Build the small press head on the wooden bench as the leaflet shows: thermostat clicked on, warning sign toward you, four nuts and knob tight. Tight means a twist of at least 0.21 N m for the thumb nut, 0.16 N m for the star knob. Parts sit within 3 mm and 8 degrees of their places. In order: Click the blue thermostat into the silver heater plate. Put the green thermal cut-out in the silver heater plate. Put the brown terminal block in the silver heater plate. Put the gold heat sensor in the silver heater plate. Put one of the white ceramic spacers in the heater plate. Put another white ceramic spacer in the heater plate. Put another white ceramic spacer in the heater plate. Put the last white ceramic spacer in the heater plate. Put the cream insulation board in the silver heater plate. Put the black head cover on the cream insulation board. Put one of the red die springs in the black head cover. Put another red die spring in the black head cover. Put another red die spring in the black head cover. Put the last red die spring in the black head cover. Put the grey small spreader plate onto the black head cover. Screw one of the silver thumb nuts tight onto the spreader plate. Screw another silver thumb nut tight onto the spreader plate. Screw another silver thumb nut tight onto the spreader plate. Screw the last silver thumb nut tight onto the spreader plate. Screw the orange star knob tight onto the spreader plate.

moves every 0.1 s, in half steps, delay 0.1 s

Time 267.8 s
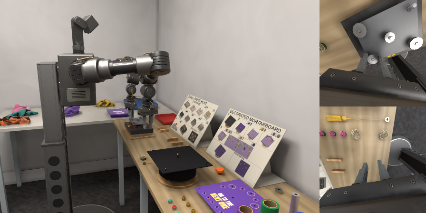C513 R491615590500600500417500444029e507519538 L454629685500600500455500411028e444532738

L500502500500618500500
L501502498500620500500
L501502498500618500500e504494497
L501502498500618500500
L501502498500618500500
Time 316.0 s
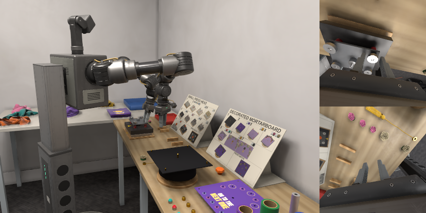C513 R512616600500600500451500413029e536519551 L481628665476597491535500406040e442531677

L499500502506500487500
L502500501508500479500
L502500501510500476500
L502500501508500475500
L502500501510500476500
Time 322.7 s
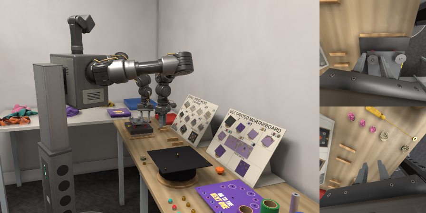C513 R512616600500600500451500413029e536519551 L482629665500600500404500472038e436526689

L499500502500382500500
L500500500500382500500
L500500500500382500500
L500500500500382500500
L500500500500384500500e495522506
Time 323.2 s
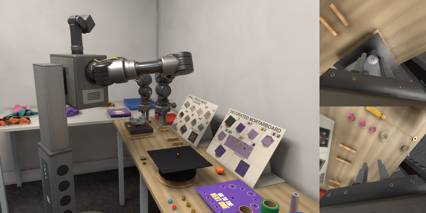C513 R512616600500600500451500413029e536519551 L482629665500600500472500404038e434534693

L500500500500382500500e499510502
L500500500502384501500e500498496
L498500499500382500500e502500501
L499498497500382500500e503496499
L498500499500382500500e499504502
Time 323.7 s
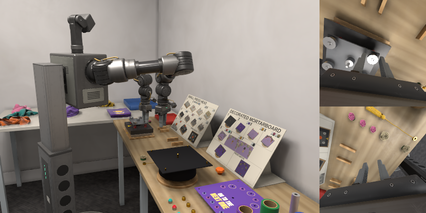C513 R512616600500600500451500413029e536520551 L482629665500600500566500425038e434535693

L502496501500382500500e501494498
L499502502500380500500e500500500
L500500500500382500500e503500499
L498500499500382500500e502502501
L500498500500384500500e503500499
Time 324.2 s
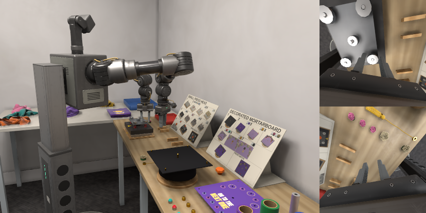C513 R512616600500600500451500413029e536519551 L482629665500600500599500516038e434535693

L500500500500382500500e498498499
L500500500500382500500e503504499
L498502499500382500500e503502499
L500498500500382500500e501494498
L500498500500382500500e498496499
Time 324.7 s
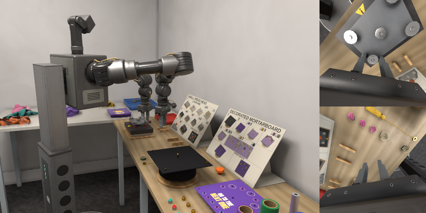C513 R512616600500600500451500413029e536519551 L482629665500600500540500592038e434535693

L498500499500388500462e500502500
L498502499500426500500
hold
hold
hold
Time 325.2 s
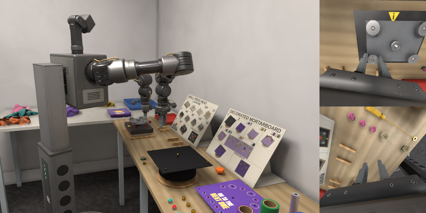C513 R512616600500600500451500413029e536519551 L482629665500600501488499599028e434535693

hold
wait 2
L500500500500544500500
L500500500500590500500
L500500500499616502500e508470488
L500500500499618502500
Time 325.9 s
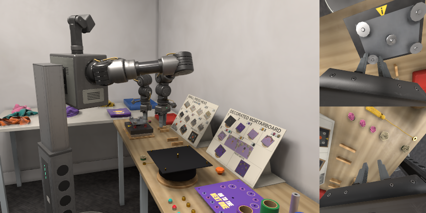C513 R512616600500600500451500413029e536519551 L482629665500600500535500594028e435532692

L500500500500620500500
L500500500500620500500e507466486
L500500500500618500500
L500500500500620500500e505478489
L500500500500620500500e501494498
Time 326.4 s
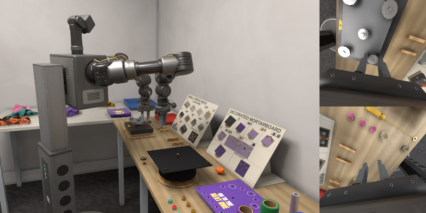C513 R512616600500600500451500413029e536519551 L482629665500600500598500520028e437525689

L500500500500620500500e501496498
L500500500500618500500e500500500
L500500500500620500500e501496498
L500500500500618500500e500500500
L500500500500620500500e499502502
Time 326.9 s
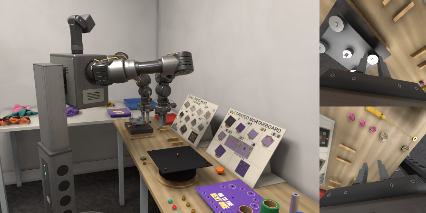C513 R512616600500600500451500413029e536519551 L482629665500600500568500427028e437524689

L500500500500618500500e500500500
L500500500500618500500e500500500
L500500500500618500500e499502502
L500500500500618500500e500500500
L500500500500618500500e501498498
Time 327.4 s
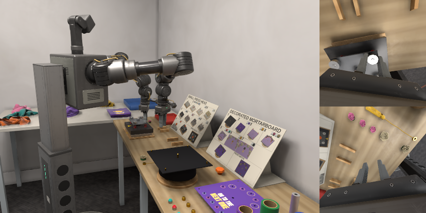C513 R512616600500600500451500413029e536519551 L482629665500600500474500403028e436524689

L500500500500620500500e499500502
L500500500500618500500e500498500
L500500500500618500500e500498500
L500500500500618500500e499502502
L500500500500620500500
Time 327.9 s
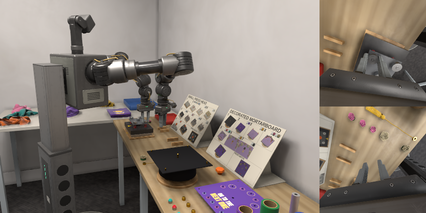C513 R512616600500600500451500413029e536519551 L482629665500600500404500471028e436524689

L500500500500620500500
L500500500500612500514
L500500500500574500510
L500500500500530500500
hold
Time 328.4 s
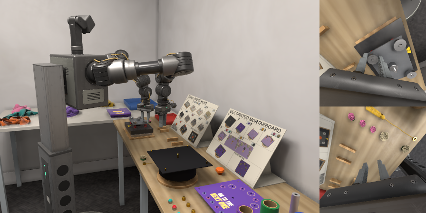C513 R512616600500600500451500413029e536519551 L482629665500600499410500543038e438520686

hold
hold
hold
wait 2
L500500500500454500500
L500500500500408500500
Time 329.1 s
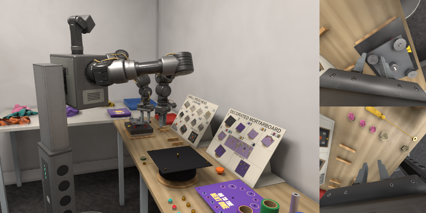C513 R512616600500600500451500413029e536519551 L482629665500600500409500541038e437521686

L500500500500382500500
L497500501500380500500
L500500500500380500500
L500500500500378500500
L500500500500380500500
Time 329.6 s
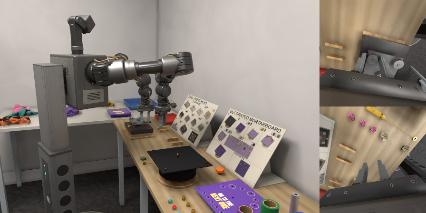C513 R512616600500600500451500413029e536519551 L482629665500600499415500447038e435529691

L500500500502380501500
L498500499502380501500
L498500499500378500500e495520506
L500500500500380500500
L500500500500380500500e500502500
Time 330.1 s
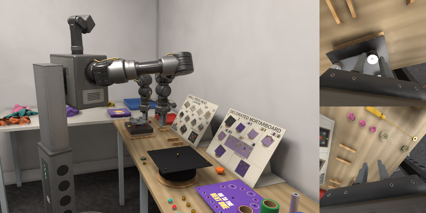C513 R512616600500600500451500413029e536519551 L482629665500600500502500400038e434535693

L498500499500380500500e503498499
L500498500500380500500e500494500
L500498500500380500500e503498499
L500500500500380500500e503504499
L500500500500380500500e500502500
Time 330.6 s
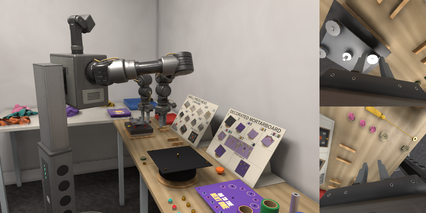C513 R512616600500600500451500413029e536519551 L482629665500600500587500451038e434535693

L498500499500380500500e500502500
L500500500500380500500e501496498
L500500500500380500500e503502499
L500500500500378500500e503504499
L498498499500378500500e503498499
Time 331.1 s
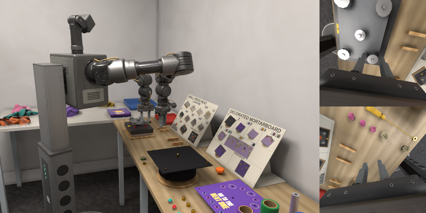C513 R512616600500600500451500413029e536520551 L482629665500600500587500549038e434536693

L500498500500380500500e501496498
L498502499500380500500e501498498
L500500500500380500500e500504500
L500500500500386500462e501496498
L500500500498424499500
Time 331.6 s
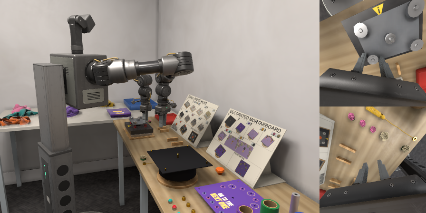C513 R512616600500600500451500413029e536519551 L482629665500600500503500600038e434535693

hold
L497500501500494500500
hold
hold
hold
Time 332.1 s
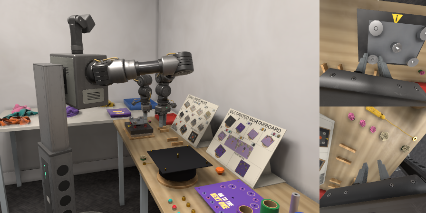C513 R512616600500600500451500413029e536519551 L482629665500600500480500598028e434535693

hold
L500500500500546500500
L500500500500592500500
L500500500500620500500e508466488
L500500500500620500500
L500500500500620500500
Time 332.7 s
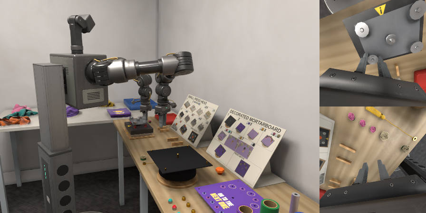C513 R512616600500600500451500413029e536519551 L482629665500600500538500592028e435530691

L500500500500622500500
L500500500500620500500
L500500500500620500500
L500500500500622500500e503492495
L500500500500622500500e500504500
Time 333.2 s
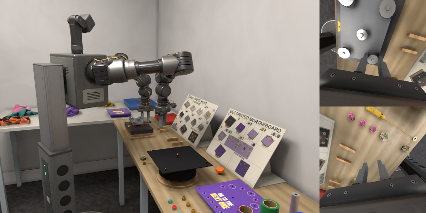C513 R512616600500600500451500413029e536519551 L482629665500600500599500515028e437524689

L500500500500622500500e499502502
L500500500500622500500e501498498
L500500500501620498500e499500502
L500500500501620498500e499498502
L500500500500620500500e500498500
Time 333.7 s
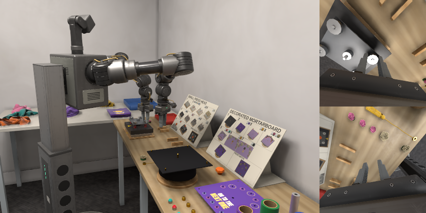C513 R512616600500600500451500413029e536519551 L482629665500600500564500423028e437525689

L498500499500622500500e499504502
L498500499500622500500e499502502
L498500499500622500500e499500502
L498500499500622500500e500502500
L500500500500622500500e500500500
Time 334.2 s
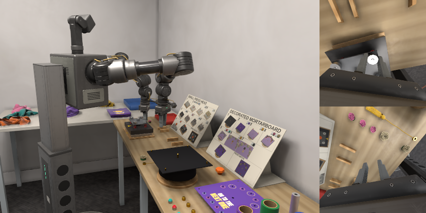C513 R512616600500600500451500413029e536519551 L482629665500600500466500406028e436525689

L500500500500620500500e500500500
L500500500500620500500e500502500
L500500500500622500500e501498498
L500500500500622500500e501496498
L500500500500620500500
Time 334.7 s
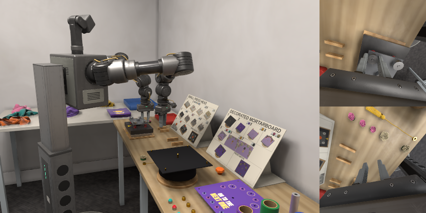C513 R512616600500600500451500413029e536519551 L482629665500600500402500481028e437524689

L500500500500612500514
L500500500500574500509
L500500500500532500500
hold
hold
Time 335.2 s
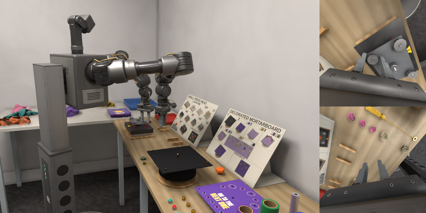C513 R512616600500600500451500413029e536519551 L482629665500600500410500544037e437521687

hold
L498500499500454500500
L500500500500410500500
L500500500500386500500
L499498502500384500500
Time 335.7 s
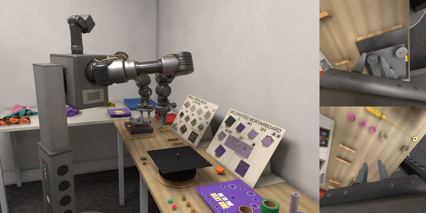C513 R512616600500600500451500413029e536519551 L482629665500600500400500497037e436525689

L498500499500382500500
L500500500500380500500
L500500500500382500500
L500500500500382500500
L500500500500382500500
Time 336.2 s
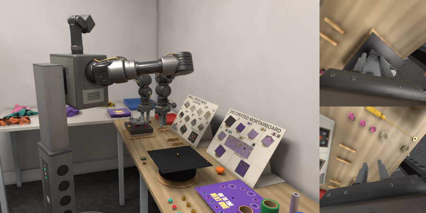C513 R512616600500600500451500413029e536519551 L482629665500600500449500414037e434533693

L500500500500382500500e498518504
L500500500500384500500e502510501
L500498500500382500500e503498499
L500498500500384500500e501494498
L500498500500382500500e504496497
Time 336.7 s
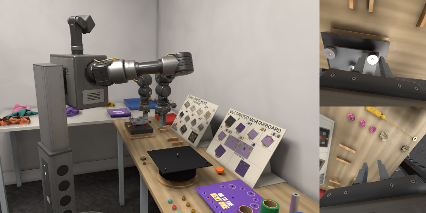C513 R512616600500600500451500413029e536519551 L482629665501600500546500411037e434535693

L498500499500382500500e504496497
L498502499500380500500e503504499
L500500500500382500500e501498498
L500498500500382500500
L500498500500384500500e501498498
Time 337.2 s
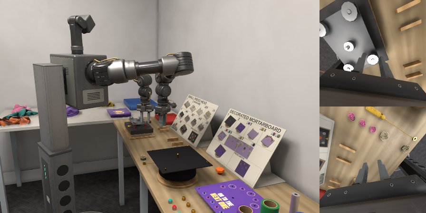C513 R512615600500600500451500413029e536519551 L482629665500600500600500491037e434535693

L498502499499382502500e502498496
L500500500500382500500e501498498
L500498500500382500500e503498499
L500498500500382500500e497500501
L500498500500390500463e498496499
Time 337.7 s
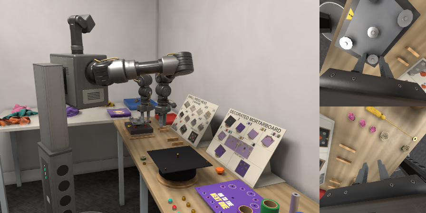C513 R512616600500600500451500413029e536519551 L482629665500600500561500579037e434535693

L498500499500426500500
hold
hold
hold
hold
L500500500500546500500
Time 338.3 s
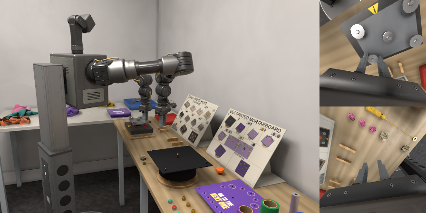C513 R512616600500600500451500413029e536519551 L482629665500600500532500595028e434535693

L500500500500592500500e506472492
L500500500500618500500
L500500500500620500500
L500500500500620500500
L500500500500620500500e508466484
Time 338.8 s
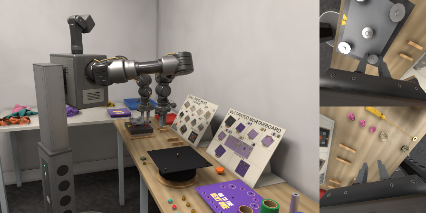C513 R512616600500600500451500413029e536519551 L482629665500600500594500534028e436529691

L500500500500620500500e506474487
L500500500500620500500
L500500500500620500500e501496498
L500500500500620500500
L500500500500622500500e501502498
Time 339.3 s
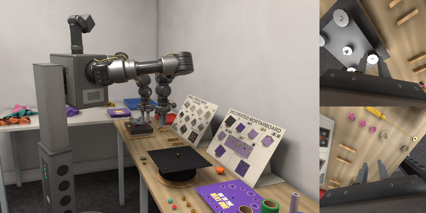C513 R512616600500600500451500413029e536519551 L482629665500600500578500437028e436524689

L500500500500622500500e500504500
L500500500500620500500e499504502
L500500500500620500500e501500498
L500500500500618500500e501502498
L500500500500622500500e500506500
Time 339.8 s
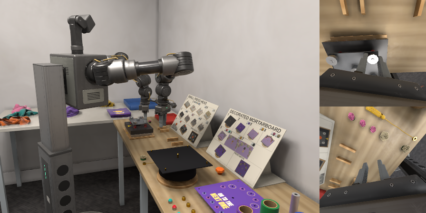C513 R512616600500600500451500413029e536519551 L482629665500600500487500401028e436525689

L500500500500622500500e500500500
L500500500500620500500e500498500
L500500500500620500500e500500500
L500500500500612500500e499500502
L500500500500576500500
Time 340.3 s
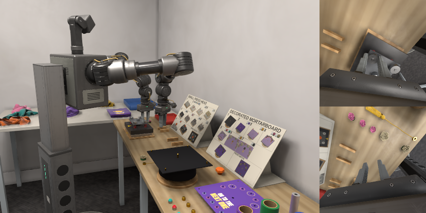C513 R512616600500600500451500413029e536520551 L482629665500600500409500458028e436525689

hold
hold
hold
L500500500500500500514
L500500500500500500510
hold
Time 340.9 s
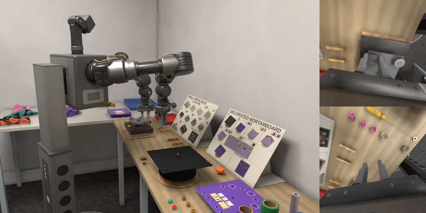C513 R512616600500600500451500413029e536520551 L482629665500600500404500472035e437524688

hold
hold
hold
L498500499500472500500
L498500499500442500500
L500500500500424500500
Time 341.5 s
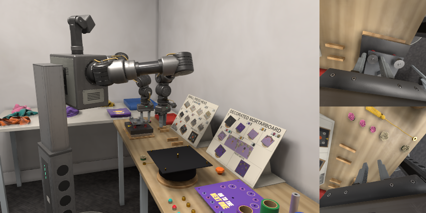C513 R512616600500600500451500413029e536520551 L482629665500600500410500456038e436526689

L501500503501428498462
L499502502500452500500
hold
hold
hold
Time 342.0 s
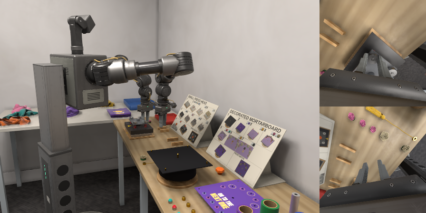C513 R512616600500600500451500413029e536520551 L482629665500600500431500428028e436529691

hold
L500500500500538500500
L500500500500578500500
L500500500500602500500
L500500500500604500500e504486493
L500500500500606500500
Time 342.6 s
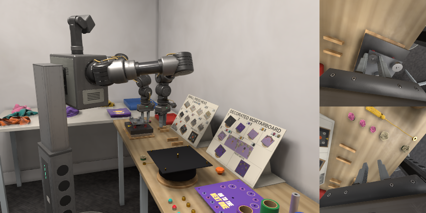C513 R512616600500600500451500413029e536520551 L482629665500600500405500468029e437525689

L500500500500602500500
L500498500500566500500
hold
hold
hold
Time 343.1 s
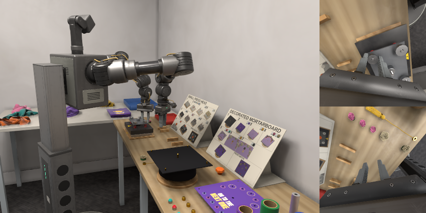C513 R512616600500600500451500413029e536519551 L482630665500600500403500523028e437523687

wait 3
L500496500
hold
hold
L500496500500502500515
L500496500500502500511
hold
hold
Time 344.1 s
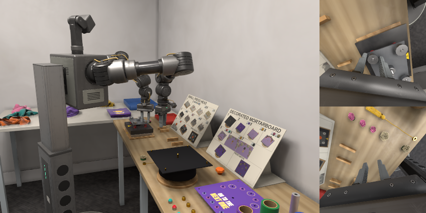C513 R512616600500600500451500413029e536519551 L482629665500600500403500524039e437522687

hold
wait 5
L500502500
hold
hold
L498500499
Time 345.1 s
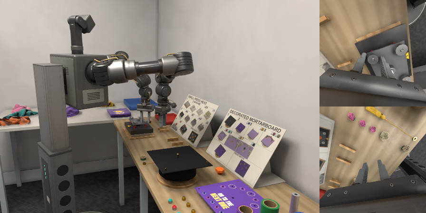C513 R512616600500600500451500413029e536519551 L482629665500600500403500524039e437523687

hold
hold
L500500500500500500460
hold
hold
hold
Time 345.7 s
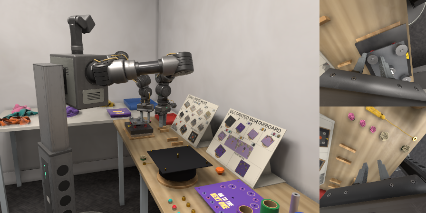C513 R512616600500600500451500413029e536519551 L482629665500600500403500525029e437523687

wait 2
L500498500500506500500
L500498500500520500500
L500498500500532500500
L500500500500492500500
hold
